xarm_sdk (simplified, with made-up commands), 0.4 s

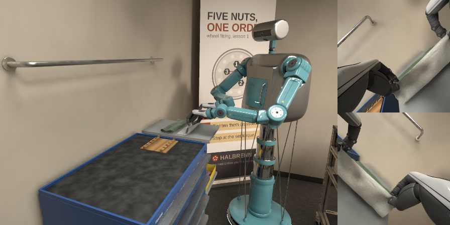R 454 -135 1029, 45 -29 -84, 71 -46 54, 0, tips 13 41 123, 18 53 125, 5 52 125. L 575 25 1029, 41 -35 -84, -63 56 -54, 0, tips 15 -44 123, 22 -55 125, 4 -52 124. Base. Camera 1006 1283 1439, -22 -94 -24, -97 23 -1
right.set_servo_cartesian([454.4, -135.2, 1028.9, 147.5, 0.1, 56.9])
right.set_gripper_position(0)
right.move_thumb(13.4, 41.0, 123.0)
right.move_index(17.8, 53.1, 124.9)
right.move_middle(4.9, 52.4, 124.5)
left.set_servo_cartesian([574.5, 25.3, 1028.8, -147.4, 0.1, -131.2])
left.set_gripper_position(0)
left.move_thumb(15.1, -43.6, 122.8)
left.move_index(21.6, -54.8, 125.3)
left.move_middle(4.0, -51.8, 123.6)
base.move(0.0, 0.0, 0.0)

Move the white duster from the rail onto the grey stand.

right.set_servo_cartesian([440.0, -124.0, 1010.2, 144.4, 0.0, 56.9])
right.set_gripper_position(2)
right.move_thumb(17.7, 64.0, 112.6)
right.move_index(19.7, 35.6, 116.9)
right.move_middle(5.0, 45.3, 121.0)
left.set_servo_cartesian([560.3, 36.0, 1009.6, -144.2, -0.1, -131.2])
left.move_thumb(18.2, -65.4, 112.5)
left.move_index(19.8, -37.8, 118.1)
left.move_middle(4.5, -46.1, 120.7)
base.move(0.0, 0.2, 0.0)
